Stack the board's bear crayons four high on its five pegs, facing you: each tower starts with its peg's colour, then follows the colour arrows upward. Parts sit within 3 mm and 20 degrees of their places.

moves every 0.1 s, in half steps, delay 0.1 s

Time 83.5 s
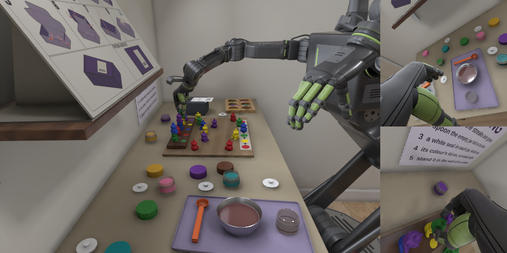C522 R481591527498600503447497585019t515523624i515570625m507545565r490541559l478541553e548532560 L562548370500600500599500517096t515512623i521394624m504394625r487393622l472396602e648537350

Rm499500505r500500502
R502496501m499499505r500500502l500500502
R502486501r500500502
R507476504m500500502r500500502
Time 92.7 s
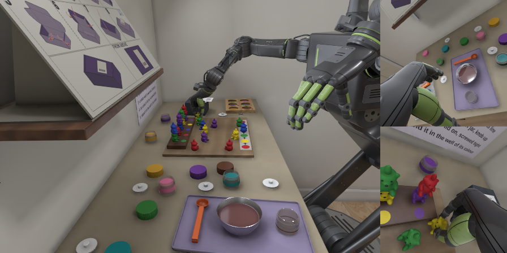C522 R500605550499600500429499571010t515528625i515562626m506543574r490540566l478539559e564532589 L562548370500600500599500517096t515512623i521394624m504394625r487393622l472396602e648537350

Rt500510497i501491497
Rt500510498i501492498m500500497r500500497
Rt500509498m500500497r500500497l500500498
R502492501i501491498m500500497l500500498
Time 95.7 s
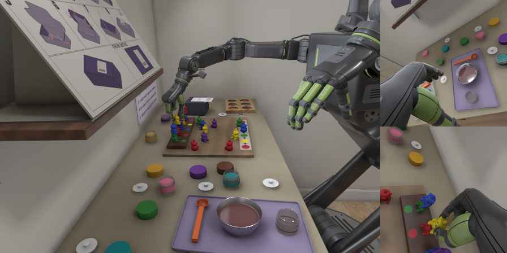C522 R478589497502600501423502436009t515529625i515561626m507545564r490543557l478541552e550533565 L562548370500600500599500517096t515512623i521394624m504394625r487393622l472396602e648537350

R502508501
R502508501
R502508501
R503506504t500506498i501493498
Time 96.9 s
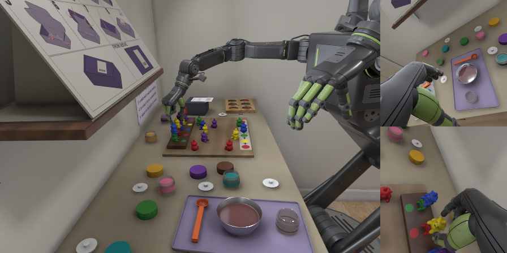C522 R478592497502600501423502436024t515519625i515572626m507544566r490541559l478540554e549533564 L562548370500600500599500517096t515512623i521394624m504394625r487393622l472396602e648537350

R502496501i500499500r500500504l500500502
R502490501m500501504
R506482501r500500502
R522464496500506500500l501500502
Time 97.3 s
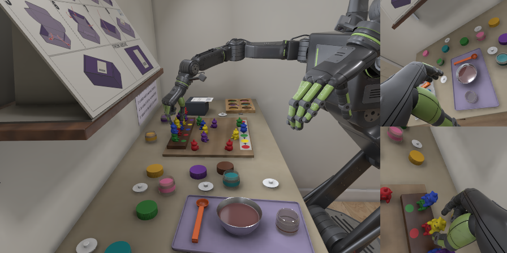C522 R478591497502600501423502436022t515521625i515573625m507543573r490540565l478540557e550532565 L562548370500600500599500517096t515512623i521394624m504394625r487393622l472396602e648537350

R542454489499516502500l501499502
R568474480499526502500l501500501
R590506471499534502500l500500501
R596540470499538502500
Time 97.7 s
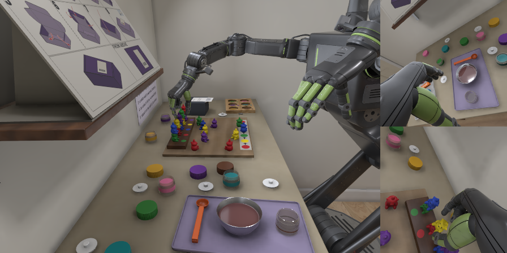C522 R486585495501600500417501444022t515521625i515572625m507543574r490540566l479539559e552527568 L562548370500600500599500517096t515512623i521394624m504394625r487393622l472396602e648536350

R588558472499536502500
R562548481499524502500
R535526489497514501500
R515510497498506499500
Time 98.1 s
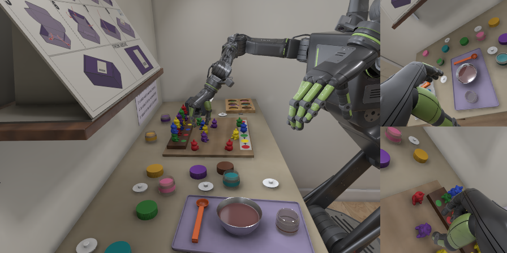C522 R503594489498600500406498466022t515521625i515572625m507543574r490540566l479539560e551528568 L562548370500600500599500517096t515512623i521394624m504394625r487393622l472396602e648537350

hold
hold
hold
R501512503501502498500e497502494
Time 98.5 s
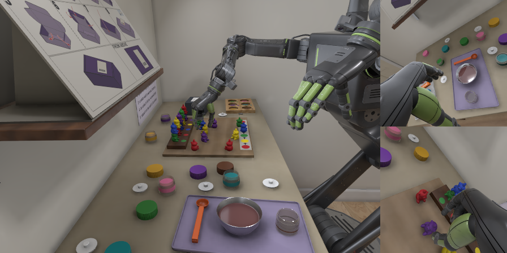C522 R505596488499600499405499468022t515521625i515572625m507543574r490540566l479539560e551529568 L562548370500600500599500517096t515512623i521394624m504394625r487393622l472396602e648537350

R501528503t500506500i500495500e496508491 Le498504499
R502536501e496512491
R502536501t500506500i500495500e495520493
R501526503t500506500i500495500 Le503496499
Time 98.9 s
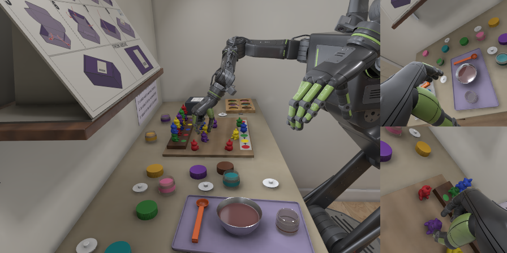C522 R505602488500600500405500469015t515526625i515569625m507543574r490540566l479539560e550530566 L562548370500600500599500517096t515512623i521394624m504394625r487393622l472396602e648538350

R503514504t500505500i500495500
R503508504t500505500i500495500
R502500501t500501500i500499500
Rt500505498i501495498r500500499l500500499
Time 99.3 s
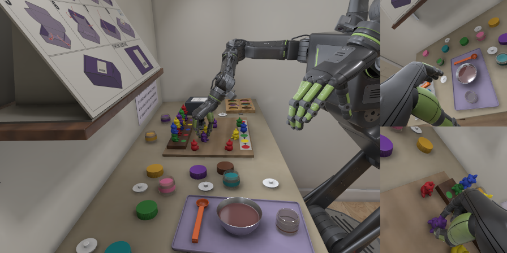C522 R505605488500600500405499469009t515530625i515565626m507543574r490540566l479539560e550533566 L562548370500600500599500517096t515512623i521394624m504394625r487393622l472396602e648537350

Rt500508498i501492498m500500497r500500497l500500497
Rt500508498i501493498l501500497
Ri501493498m500500497r500500497
R501496503m500500497r500500497l501501498
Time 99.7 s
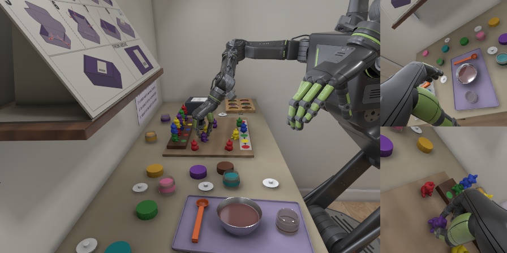C522 R505605488500600500405500469008t515531625i515564625m507543571r490540563l479540557e550533566 L562548370500600500599500517096t515512623i521394624m504394625r487393622l472396602e648537350

R501488503m500500497l500500498
R499476502t501508498m500500497r500500497l500500498
R493450501500498500500m500500497l500500498
R480424499500492500500
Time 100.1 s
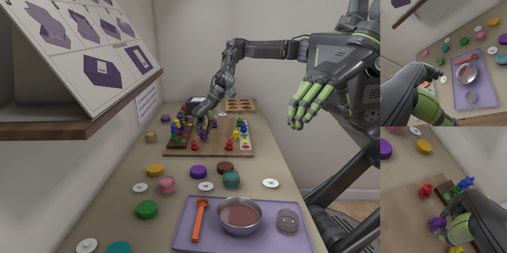C522 R505602488500600500405500469008t515531625i515564625m507543568r491540560l479540555e550532567 L562548370500600500599500517096t515512623i521394624m504394625r487393622l472396602e648537350

R445408493500478500500m500501498r499501498l500501498e503454495
R414408488499466497500e495460475
R398422484499460497500
R398440484500458500500m500500499r500502499
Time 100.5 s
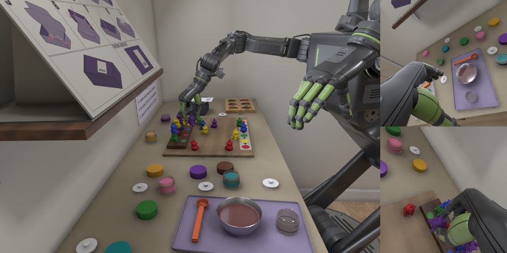C522 R491583486501600500412501452008t515531625i515564625m507544566r490541558l478541553e550524564 L562548370499600500599501517096t515512623i521394624m504394625r487393622l472396602e648537350

R422470490500466500500
R450494496500478500500
R477506501
R494502503499496502500
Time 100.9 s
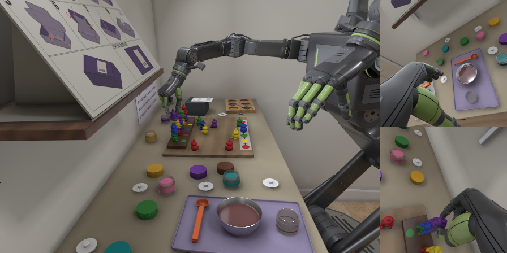C522 R476579483503600501425503434008t515531625i515564625m507544565r490542557l478541552e547527553 L562548370500600500599500517096t515512623i521394624m504394625r487393622l472396602e648537350

hold
hold
hold
R502502501502500501500
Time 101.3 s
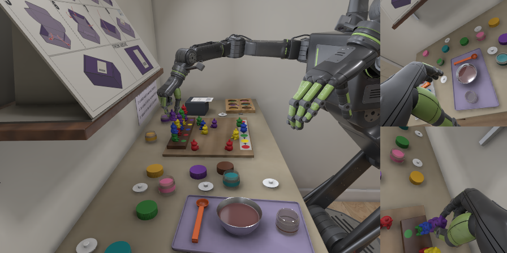C522 R476579483502600500425502434008t515531625i515564625m507544565r490542557l478541552e547528553 L562548370500600500599500517096t515512623i521394624m504394625r487393622l472396602e648537350

R502508501503500499500
R504510502
R504510502
R502508501
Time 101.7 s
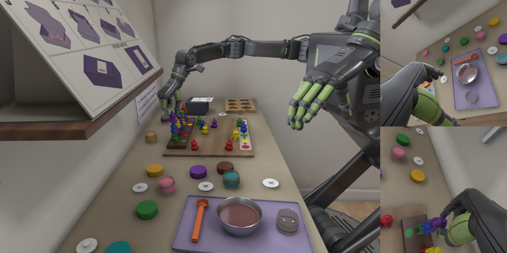C522 R476581483503600501425503434008t515531625i515564625m507544565r490542557l478541552e546529552 L562548370500600500599500517096t515512623i521394624m504394625r487393622l472396602e648537350

R502508501
R501506503
R503506504
R503504504t500504499i500497499
